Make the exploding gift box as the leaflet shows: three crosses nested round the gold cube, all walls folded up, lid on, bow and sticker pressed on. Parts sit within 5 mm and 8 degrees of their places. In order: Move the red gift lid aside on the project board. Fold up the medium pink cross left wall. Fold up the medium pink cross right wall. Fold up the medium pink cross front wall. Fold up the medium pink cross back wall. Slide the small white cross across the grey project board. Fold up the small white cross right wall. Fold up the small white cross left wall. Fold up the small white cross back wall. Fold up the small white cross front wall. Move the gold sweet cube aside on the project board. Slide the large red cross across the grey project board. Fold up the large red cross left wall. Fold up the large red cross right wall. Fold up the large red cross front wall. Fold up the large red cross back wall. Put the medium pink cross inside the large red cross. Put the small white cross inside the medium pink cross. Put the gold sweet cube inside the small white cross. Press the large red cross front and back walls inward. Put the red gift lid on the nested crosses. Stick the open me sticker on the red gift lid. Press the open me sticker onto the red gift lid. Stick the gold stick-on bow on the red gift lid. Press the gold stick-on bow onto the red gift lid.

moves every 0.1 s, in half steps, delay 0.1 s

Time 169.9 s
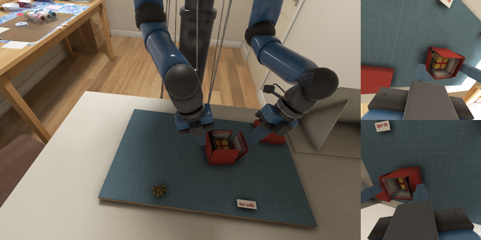C547 R527615336534594502406534494000e482555411 L566615339466594498406466494000e578563420

R513504500 L478506501
R507500501 L479500500
L481498499
L480498497
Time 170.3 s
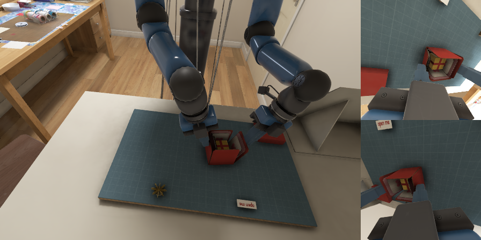C547 R530616336534594502406534494000e483555411 L562616339466594498406466494000e577564420

R500500500 L478500498
R502500499 L481500499
R506500499 L484500500
R509500500 L488498500
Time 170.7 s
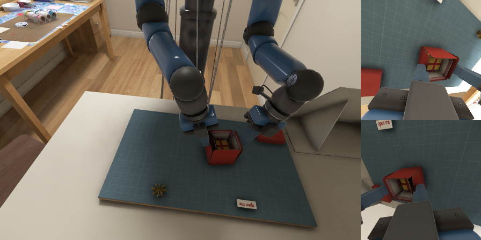C547 R530616336534594502406534494000e483554411 L557616338466594498406466493000e576563419

L494498501
hold
hold
hold
R489498501 L512500500
